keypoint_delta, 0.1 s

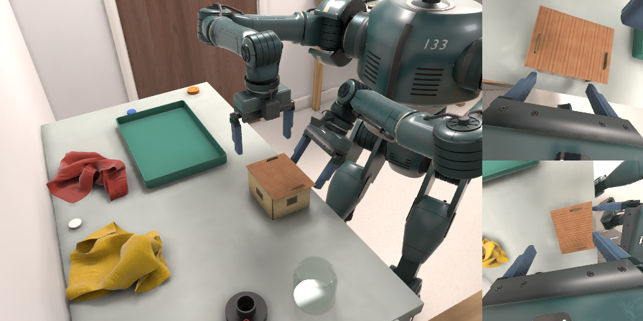R 21 503 732, 0 100 0, 90 0 44, 110. L 124 616 757, -51 83 -23, -43 -2 90, 96. Base. Camera 674, -3 61 80, 100 5 0

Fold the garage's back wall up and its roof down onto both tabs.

R501500500 L505477498511510514519509498 B500500500
